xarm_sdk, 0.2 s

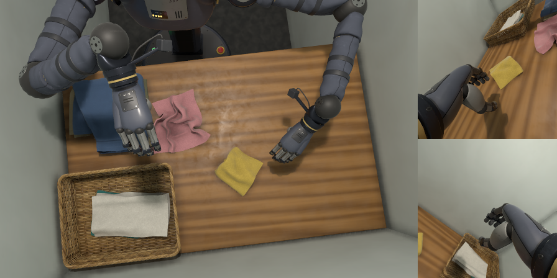R 537 7 482, 47 14 -87, 83 25 50, 40, tips 15 19 124, 21 74 126, 4 74 126, -12 75 122, -27 76 109. L 523 378 133, 16 -13 -98, -77 61 -21, 59, tips 14 -10 124, 21 -84 126, 4 -84 126, -13 -85 122, -28 -87 109. Base. Camera 604 134 1169, -10 0 -100, -2 100 0
right.set_servo_cartesian([537.1, 6.6, 482.0, 150.3, 0.0, 106.9])
right.set_gripper_position(352)
right.move_thumb(14.9, 19.4, 124.4)
right.move_index(21.1, 74.2, 125.6)
right.move_middle(4.3, 74.2, 125.6)
right.move_ring(-12.5, 74.9, 121.6)
right.move_little(-27.5, 76.4, 109.5)
left.set_servo_cartesian([522.6, 377.6, 132.9, -167.8, -0.1, -128.3])
left.set_gripper_position(524)
left.move_thumb(14.5, -9.9, 124.3)
left.move_index(20.9, -84.0, 125.6)
left.move_middle(4.0, -84.2, 125.6)
left.move_ring(-12.7, -84.9, 121.8)
left.move_little(-27.9, -87.0, 109.4)
base.move(0.0, 0.0, 0.0)

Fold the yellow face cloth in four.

right.set_servo_cartesian([537.1, 6.5, 482.0, 150.3, 0.0, 106.9])
right.move_thumb(15.1, 18.7, 124.6)
right.move_index(21.1, 74.4, 125.7)
right.move_middle(4.3, 74.7, 125.8)
right.move_little(-26.8, 76.2, 109.4)
left.set_servo_cartesian([531.1, 364.8, 124.7, -167.1, -0.2, -127.8])
left.set_gripper_position(451)
left.move_thumb(15.5, -13.9, 124.3)
left.move_index(20.9, -80.0, 125.6)
left.move_middle(4.0, -79.2, 125.6)
left.move_ring(-12.7, -79.9, 121.8)
left.move_little(-27.9, -82.0, 109.4)
